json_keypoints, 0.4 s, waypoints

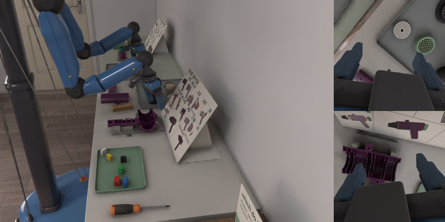R 473 -260 146, 20 -2 -98, 25 -96 7, 94. L 530 285 145, 15 2 -99, 42 -91 4, 94. Base. Camera 133 -1457 802, 27 83 -49, 95 -31 1
{"right": {"points": [448.9, -257.9, 263.7, 458.7, -205.2, 142.1, 487.6, -315.2, 150.2]}, "left": {"points": [512.3, 282.2, 263.8, 554.0, 233.5, 147.4, 506.2, 336.8, 142.8]}, "base": [0.0, 0.0, 0.000]}

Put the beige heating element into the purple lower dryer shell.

{"right": {"points": [448.8, -256.6, 264.0, 458.7, -204.1, 142.4, 487.5, -314.1, 150.6]}, "left": {"points": [512.2, 283.6, 263.4, 554.0, 234.7, 147.1, 506.1, 338.0, 142.4]}, "base": [32.0, -63.3, 0.050]}
